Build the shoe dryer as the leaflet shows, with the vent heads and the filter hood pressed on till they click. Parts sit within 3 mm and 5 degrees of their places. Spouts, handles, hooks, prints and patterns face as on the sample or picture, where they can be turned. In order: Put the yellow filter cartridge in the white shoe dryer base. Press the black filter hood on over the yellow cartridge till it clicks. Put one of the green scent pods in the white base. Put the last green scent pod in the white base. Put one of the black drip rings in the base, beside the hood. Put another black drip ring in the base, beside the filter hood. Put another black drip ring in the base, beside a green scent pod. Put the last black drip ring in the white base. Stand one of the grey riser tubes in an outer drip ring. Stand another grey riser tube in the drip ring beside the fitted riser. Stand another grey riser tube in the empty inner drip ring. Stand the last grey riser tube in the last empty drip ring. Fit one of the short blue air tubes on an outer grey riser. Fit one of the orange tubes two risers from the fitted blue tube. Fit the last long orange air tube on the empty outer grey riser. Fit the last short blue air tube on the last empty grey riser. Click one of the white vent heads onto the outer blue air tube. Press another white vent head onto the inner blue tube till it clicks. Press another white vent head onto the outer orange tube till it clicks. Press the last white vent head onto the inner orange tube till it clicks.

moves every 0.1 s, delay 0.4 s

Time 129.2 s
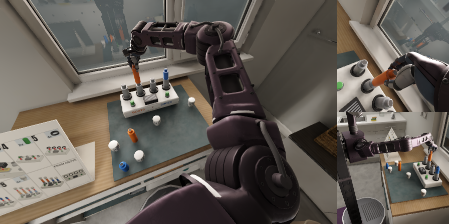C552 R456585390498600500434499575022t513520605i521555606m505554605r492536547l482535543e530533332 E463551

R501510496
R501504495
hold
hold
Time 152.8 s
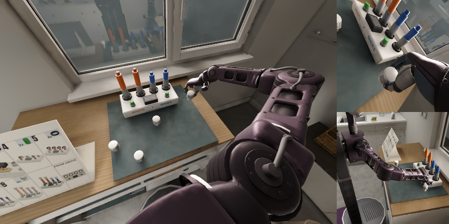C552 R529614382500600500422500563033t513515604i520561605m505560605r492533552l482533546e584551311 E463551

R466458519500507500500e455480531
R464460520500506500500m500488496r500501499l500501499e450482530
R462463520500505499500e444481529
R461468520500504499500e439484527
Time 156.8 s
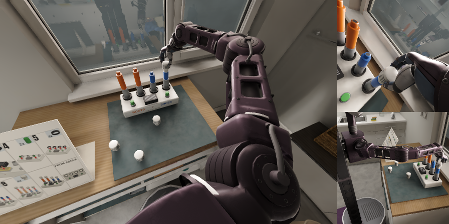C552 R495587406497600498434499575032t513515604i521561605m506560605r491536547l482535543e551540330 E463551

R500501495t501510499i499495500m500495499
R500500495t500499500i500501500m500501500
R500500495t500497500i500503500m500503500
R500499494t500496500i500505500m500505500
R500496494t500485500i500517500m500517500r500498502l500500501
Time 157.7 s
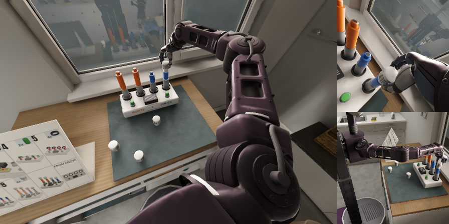C552 R495586405497600497434500575047t513508605i521569606m505567605r491536548l482535543e551539329 E463551

R490494445r500500502l501500501
R489505441500499499500
R488516441500499499500l501500501
R488523442500498499500r500500502l500500501
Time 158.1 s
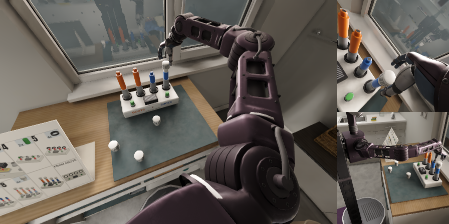C552 R494579398497600498434500575066t512500605i520578605m505578605r491534552l481533547e557535327 E463551

R489528444500498499500l500500501
R490532446500498499500l500500501
R490536450500498499500r500500501e495508504
R490540453500498499500l500500501e491506506
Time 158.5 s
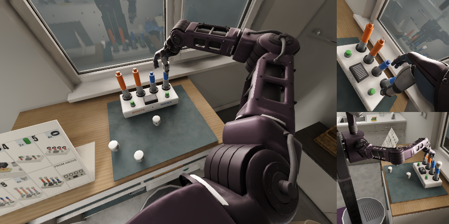C552 R489583377498600499433499574065t512500605i520578606m505578605r491534554l482533548e566536323 E463551

R491543457500498499500
R492547461499498499500
R494550468l501499500
R495550474500499500500
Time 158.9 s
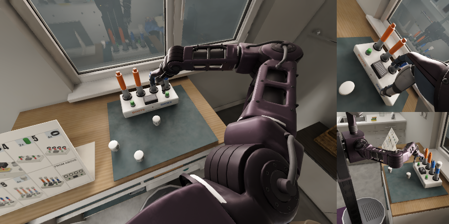C552 R485596358499600501431499573065t512500605i520578606m505578605r491534555l482533549e568540322 E463551

R497542482500499500500
R499531489
R500517495
R500507497
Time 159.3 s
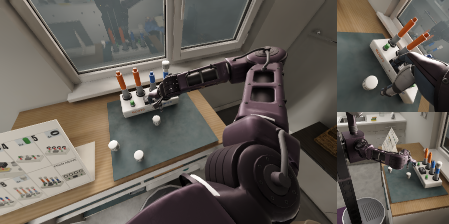C552 R483614346500600500430500571065t512500605i520578606m505578605r491534555l482533550e564546325 E463551

R500502497
R500501497
hold
R500506497t500504500i500496500m500495501
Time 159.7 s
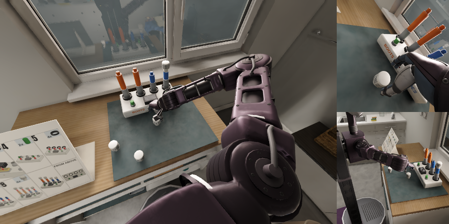C552 R483622344500600500430500571065t512500605i520578606m505578605r491534555l482532550e562550326 E463551

R500516497
R500522497t500504500i500496500m500495500
R501522497t500504500i500496500m500495500e486506506
R500516497t500504500i500496500m500495500e487505505
Rt500504500i500496500m500495500
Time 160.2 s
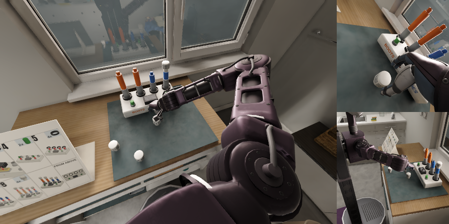C552 R483625344500600500430500571059t512503605i520575606m505574606r491534555l482532550e562551326 E463551

R500503497t500504500i500496500m500495500
Rt500504500i500496500m500495500
Rt500504500i500495500m500495500
Rt500504500i500495500m500495500
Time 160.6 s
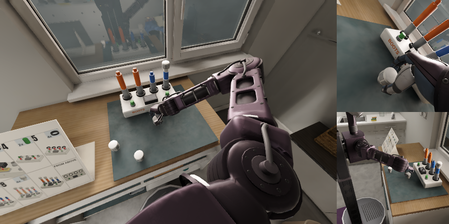C552 R483631344500600500430500571050t513507605i520570606m505569606r491534555l482532550e560553327 E463551

Rt500504500i500495500m500494500
Rt500504500i500494500m500494500
Rt500499500i500494500m500499500
R500499498t500501500i500499500m500498499
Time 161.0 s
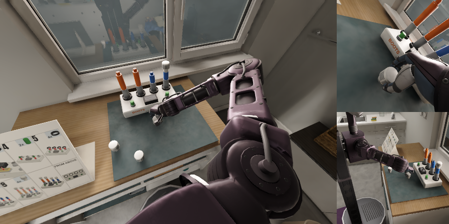C552 R483632344500600500430500571039t513512605i520565606m505563606r491534555l482532550e560553327 E463551

R500489499t501516497i499494498m500492497r500500499
R500476501t502531492i499488497m500486495r500500497l500500498
R498462508i499487496l501500498
R497454518500501499500t502530491i499485496m499485494l501500498e502484499
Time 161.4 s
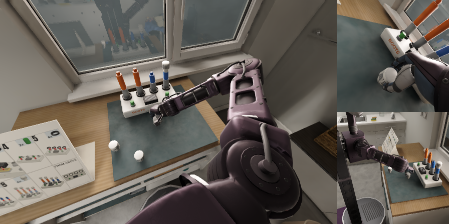C552 R483631344500600500430500571037t512511605i520560606m505560606r491534555l482532550e560553327 E463551

R495450527t503530491m499484494r500500498l501500498e499483500
R495452532500501500500i498485496r500500498e493482502
R494454536500502500500t504531491i497484496r500500498l500500498
R494456538t504532490m499484494r500500498l500500498
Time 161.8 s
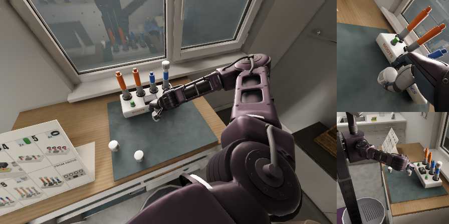C552 R482618348500600500430500571033t512514604i521560605m506559605r491534553l483533548e563548326 E463551

R494458541500502500500i498483495m499483493r500500498
R493460542500502500500t503535488i498482495r500501498l500501498
R493463544500503500500t503538486i498480494m500481492r500501498
R493465544t504539485
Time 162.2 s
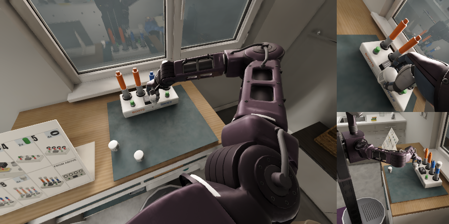C552 R480599363500600500431500573033t513514605i520560605m505558605r492533550l482533545e562540326 E463551

R493469545i498480493r500501499l500501499
R494475543501501500500
R496490532
R498503520
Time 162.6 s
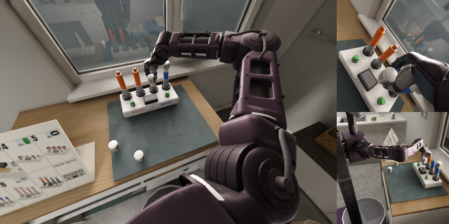C552 R477584381500600499434501575032t513514605i520560606m505558605r492534548l482534544e554534328 E463551

R499507507r500501499l500501500
hold
hold
hold
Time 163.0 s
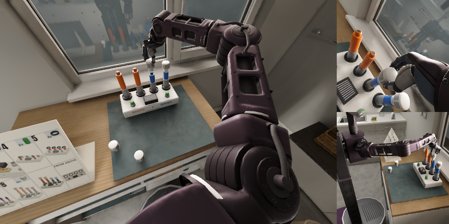C552 R475578396500600499434500575032t513514605i521559605m505558605r492535548l482534543e544534330 E463551

R501502496
R501503497499500500500
R501506497
R501508496e482507504
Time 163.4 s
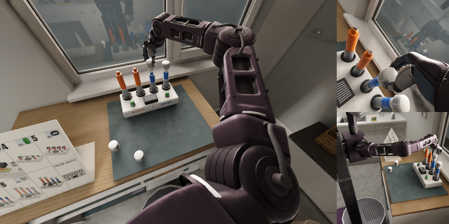C552 R475579397500600500434500575032t513514605i521559605m505558605r492536547l482535543e543534331 E463551

R501510495
R501510495
R501512495
R501512495
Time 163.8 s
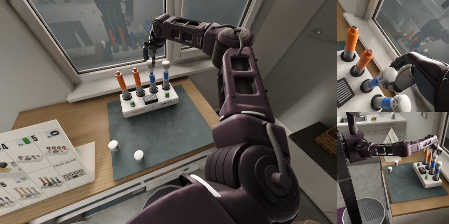C552 R475582397500600499434501575032t513514605i521559605m505558605r492536547l482535543e542535331 E463551

R501511496
hold
hold
R502510496
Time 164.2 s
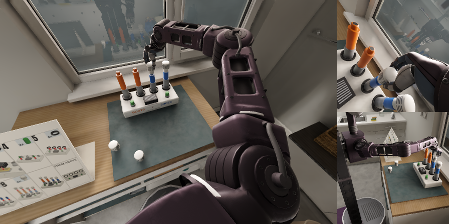C552 R475585398499600499434500575032t513514605i521560605m505558605r492536547l482535543e542536332 E463551

R502513497
R503516497
R502517496
R502517496
hold
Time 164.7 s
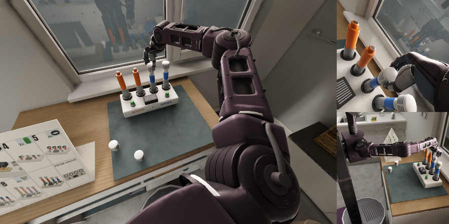C552 R475585398499600500434500575032t513514605i521559605m505558605r492536547l482535543e542536332 E463551

R501514496
R501509496
R502507496
R502506495
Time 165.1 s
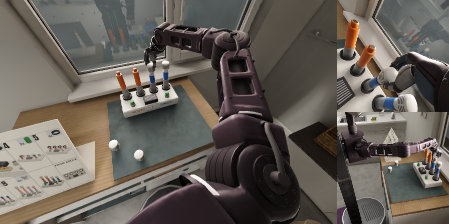C552 R475586399498600500434499575032t512514604i521559605m505558605r492536547l482535543e541537333 E463551

R502505495
hold
hold
R501504495t502521496i498490498m500490497
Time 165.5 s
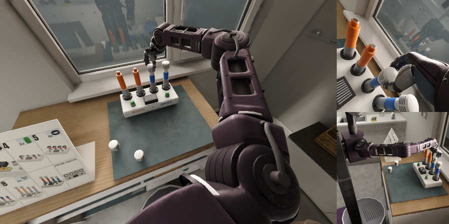C552 R475587398499600499434500575032t513514604i521559605m505558605r492536547l482535543e542537332 E463551

R501502495t500499500i500499500m500499500
R501501495t500498500i500502500m500502500
R501500495t500497500i500504500m500504500
Rt500493499i500511500m500512500r500500501l500500501
R500496494t500485499i499519500m500520500r500497503l500498504
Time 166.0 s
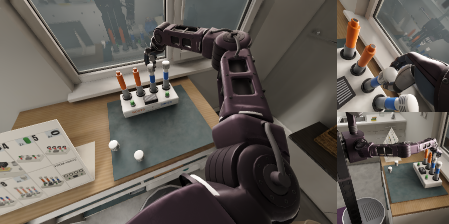C552 R475586398499600499434500575033t513513605i521560605m505558605r492536547l482535543e542537332 E463551

R500487493t500489500i499514500m500515500r500498505l500499503
R500478488500498500500t500495500r500499503l501498504
R498478471500494500500r500500502l500500502
R496485453500490500500t500502500r500500502
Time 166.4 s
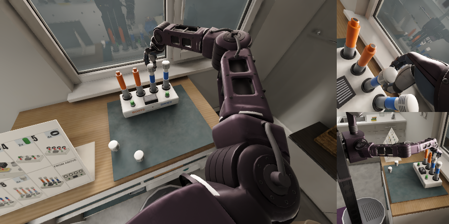C552 R475586397500600499434501575047t513507604i521567605m505566606r492536548l481535543e542536331 E463551

R495496440500486500500l500500501e516499496
R495504437500484500500r500500502l500500501e515501496
R495511438500481500500r500500503l501499502
R495514442500480499500
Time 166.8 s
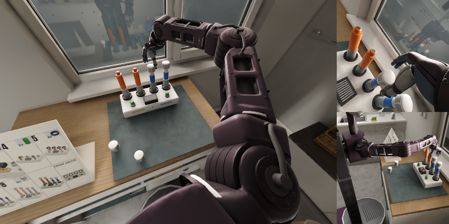C552 R475580391499600499430500572066t512499604i520578605m505578606r492534552l482533547e548534329 E463551

R495515447499479499500
R495515450499478500500
R495515453499478500500
R496515456500478500500
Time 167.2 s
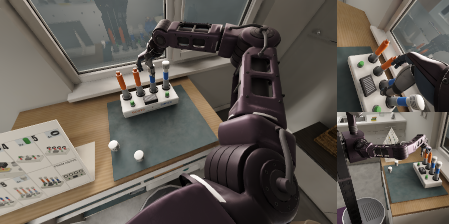C552 R473581369499600500416499554066t512500604i520578605m505578606r492534555l482533549e557534327 E463551

R496515459500478500500
R497515460500478500500
R497516460499479499500
R496517459499479499500e491505505
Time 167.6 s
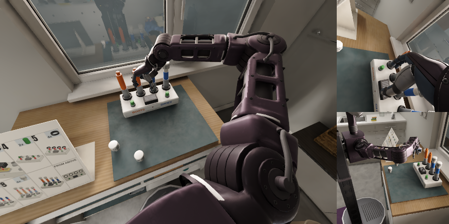C552 R471586351500600500404500528066t512500604i520578605m505578606r492534556l482533550e560537326 E463551

R496518458500479500500
R496519456500479500500
R496523453500479499500
R496526451500479499500
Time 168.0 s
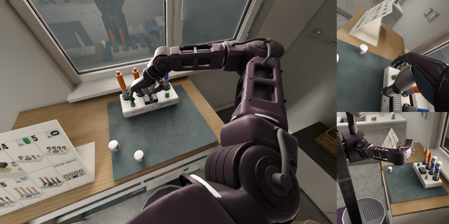C552 R470592336500600500400500499066t512500604i520578605m505578606r492534556l482533550e559540327 E463551

R495531448500480500500
R495535446499481500500
R496538449500484499500
R497539454500487499500
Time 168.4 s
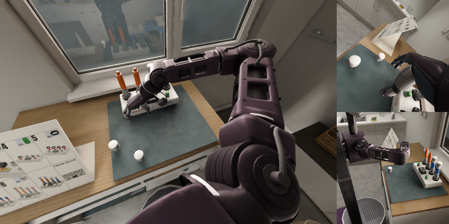C552 R469600320500600501404500471066t512500604i520578605m505578606r492534556l482533550e555542329 E463551

R498536466500491500500
R499529478500494500500e485515503
R500518488e491509501
hold
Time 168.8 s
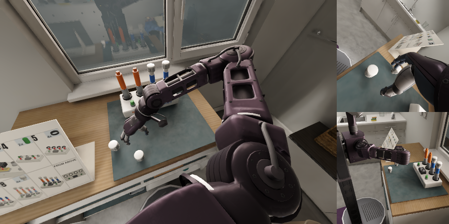C552 R467613302501600500414501449066t512500604i520578605m505578606r492534556l482533550e545548332 E463551

hold
hold
hold
hold
